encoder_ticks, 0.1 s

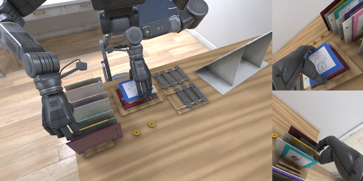R joints 70 50 -78 81 -131 41 -142, 639 -299 115, 20 2 -98, 97 10 20, 9, tips 15 35 125, 24 59 125, 6 59 126, -10 41 66, -21 39 60. L joints 67 13 -90 95 28 -83 93, 473 -43 45, 1 -6 -100, -100 -7 -1, 96, tips 16 13 121, 20 -113 120, 4 -119 121, -13 -111 120, -28 -105 102. Torso joints 325. Base. Camera 870 -165 556, -59 18 -79, 30 96 0
2850,2617,1162,2971,562,2520,438,9,15,35,125,24,59,125,6,59,126,-10,41,66,-21,39,60,2811,2192,1018,3134,2371,1102,3101,96,16,13,121,20,-113,120,4,-119,121,-13,-111,120,-28,-105,102,325,0,0,2048

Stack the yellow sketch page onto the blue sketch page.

2850,2617,1162,2972,562,2519,438,9,15,35,125,24,59,125,6,59,126,-10,41,66,-21,39,60,2805,2190,1016,3127,2364,1108,3101,96,15,1,123,20,-104,123,4,-119,121,-13,-107,121,-28,-105,102,325,0,0,2048
